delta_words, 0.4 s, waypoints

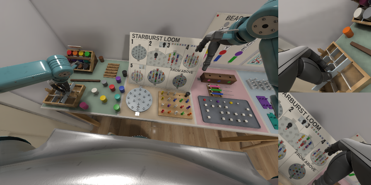R 269 272 328, 0 100 0, 11 0 99, 96, tips 15 -12 123, 21 106 124, 4 106 125. L -421 458 280, -5 100 -8, 99 4 -10, 0, tips 16 -40 124, 21 -54 125, 4 -55 125. Base. Camera 533, 0 87 50, 100 0 0

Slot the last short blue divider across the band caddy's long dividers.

R right 0t500500500 L down 7 away 1 tipaway 0 open 1t501497499i500502499m500501499 B500500500
